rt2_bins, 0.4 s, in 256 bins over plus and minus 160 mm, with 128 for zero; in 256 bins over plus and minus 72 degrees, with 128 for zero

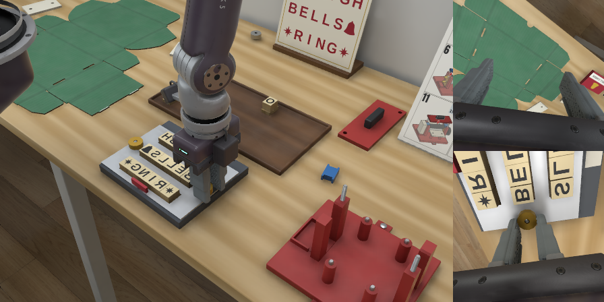R 239 -365 836, 0 0 -100, 92 -39 0, 24. L 459 198 1052, 0 0 -100, 0 100 0, 94. Base. Camera -277 -563 1396, 71 23 -66, 30 -95 -1

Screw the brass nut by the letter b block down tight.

0 124 132 128 128 128 57 213 128 128 128 128 128 128 0 128 128 128
